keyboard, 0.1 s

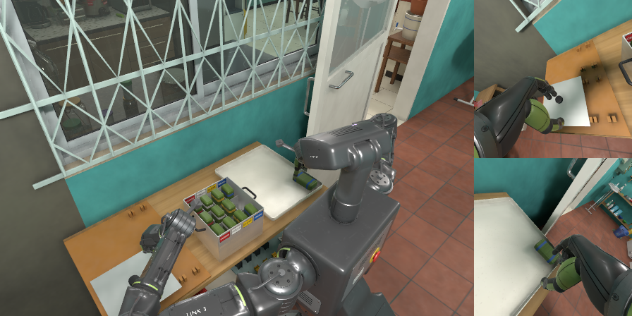R 255 935 1082, -10 99 5, 47 1 88, 38, tips 15 10 124, 15 83 126, 6 44 74, -10 41 66, -21 39 59. L -239 870 638, -1 100 1, 88 2 -47, 50, tips 15 -14 124, 24 -79 125, 7 -79 125, -10 -40 66, -22 -39 60. Base. Camera 1089, 0 62 78, 100 1 0

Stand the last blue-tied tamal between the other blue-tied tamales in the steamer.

R> d12 f13 w7 e3 L> x1
